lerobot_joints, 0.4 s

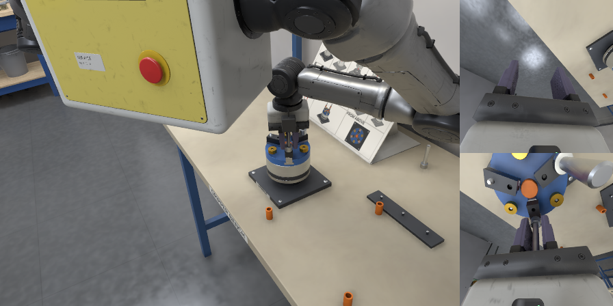R joints 38 33 -81 123 42 -95 61, 304 -90 169, 1 0 -100, 39 -92 1, 20. L joints 44 60 -74 128 58 -84 65, 348 261 229, 0 0 -100, -1 -100 0, 60. Torso joints 596. Base. Camera -427 -365 698, 70 43 -58, 45 -88 -11
{"right_j1.pos": 38.2, "right_j2.pos": 32.8, "right_j3.pos": -81.0, "right_j4.pos": 122.8, "right_j5.pos": 42.5, "right_j6.pos": -95.1, "right_j7.pos": 61.2, "right_grip.pos": 21, "left_j1.pos": 44.3, "left_j2.pos": 60.5, "left_j3.pos": -73.8, "left_j4.pos": 128.3, "left_j5.pos": 58.1, "left_j6.pos": -84.5, "left_j7.pos": 65.4, "left_grip.pos": 63, "t1.pos": 596.4, "forward.pos": 0.0, "left.pos": 0.0, "turn_left.pos": 0.0}

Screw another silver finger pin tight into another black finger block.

{"right_j1.pos": 43.4, "right_j2.pos": 33.3, "right_j3.pos": -86.8, "right_j4.pos": 122.7, "right_j5.pos": 45.1, "right_j6.pos": -91.4, "right_j7.pos": 36.8, "right_grip.pos": 0, "left_j1.pos": 44.3, "left_j2.pos": 60.5, "left_j3.pos": -73.8, "left_j4.pos": 128.3, "left_j5.pos": 58.1, "left_j6.pos": -84.5, "left_j7.pos": 65.4, "left_grip.pos": 63, "t1.pos": 596.4, "forward.pos": 0.2, "left.pos": 0.1, "turn_left.pos": 0.0}
